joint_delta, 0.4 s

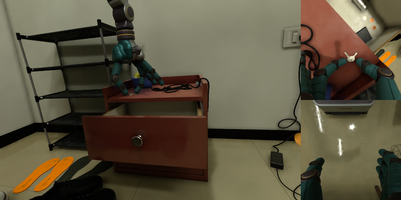R joints -11 75 3 89 -51 30 -31, 650 56 410, 0 0 -100, 0 100 0, 202, tips 0 -119 232, 37 116 235, 0 116 235, -37 116 235. L joints 95 77 14 60 -28 26 -25, 60 887 196, 0 0 -100, -71 -71 1, 34, tips 0 34 231, 37 -161 210, 0 -28 233, -37 -161 209. Torso joints 110. Camera 358 140 313, -26 94 -22, 97 25 -8

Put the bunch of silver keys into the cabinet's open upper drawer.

R500499500500500501500500 L506512504498497477492466t500478493i500517512m500530489r500517512
